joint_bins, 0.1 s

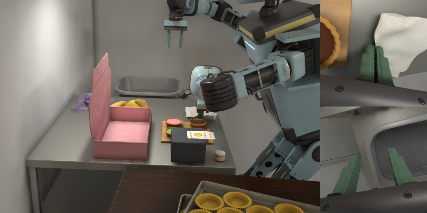R joints -37 114 77 108 111 -94 -46, 443 -337 244, 1 13 -99, 100 -2 0, 44. L joints 101 37 -99 130 70 -60 94, 336 35 24, 0 -41 -91, -2 -91 41, 2. Torso joints 434. Base. Camera 501 1438 580, 0 -94 -35, -100 -1 3

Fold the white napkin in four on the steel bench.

128 128 128 128 128 128 128 102 128 128 128 128 128 128 128 28 128 128 128 128
